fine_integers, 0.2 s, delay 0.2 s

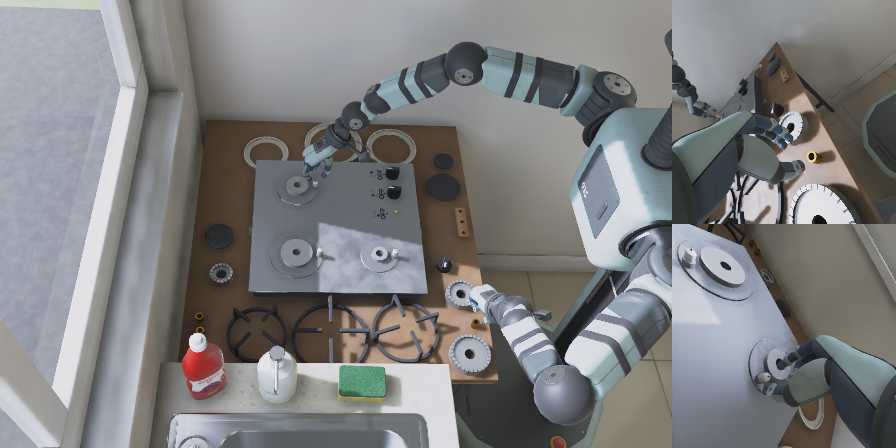R 659 -296 98, -2 -2 -100, 96 26 -3, 13, tips 13 21 105, 13 58 105, 5 36 62, -8 34 55. L 288 78 74, -1 1 -100, -25 97 1, 27, tips 12 -20 104, 20 -59 105, 5 -59 105, -8 -34 55. Base. Camera 730 793 1429, -7 -58 -81, -100 3 6
65884,-29628,9834,-19026,-24889,414,1343,1284,2102,10472,1300,5803,10538,489,3606,6187,-811,3368,5536,28788,7784,7449,4003,-31069,-105,2692,1227,-1971,10448,2004,-5900,10529,521,-5947,10542,-840,-3369,5537,0,0,0

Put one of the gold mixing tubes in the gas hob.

65866,-29617,9883,-19027,-24892,420,1321,1304,2111,10473,1285,5757,10534,480,3621,6215,-812,3352,5480,28508,7606,5811,4007,-31085,-51,2816,1229,-1861,10464,2015,-5951,10535,518,-5995,10553,-839,-3370,5554,-9,6,-1
